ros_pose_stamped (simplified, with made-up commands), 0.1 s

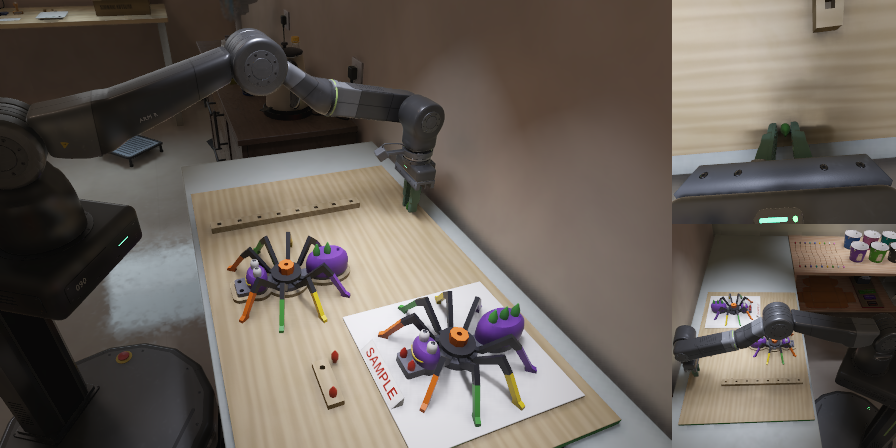R 729 378 826, 0 0 -100, -50 87 0, 19. Base. Camera 708 -548 1399, -14 81 -57, 98 19 2
pose: {position: {x: 0.7293, y: 0.3783, z: 0.8264}, orientation: {x: -0.258, y: 0.966, z: -0.001, w: 0.001}}
gripper: {position: 0.0187}
base: {forward: 0.0000, left: 0.0000, turn_left: 0.000}

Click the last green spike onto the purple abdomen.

pose: {position: {x: 0.7295, y: 0.3781, z: 0.8262}, orientation: {x: -0.258, y: 0.966, z: -0.001, w: 0.001}}
gripper: {position: 0.0000}
base: {forward: -0.0002, left: 0.0001, turn_left: 0.000}
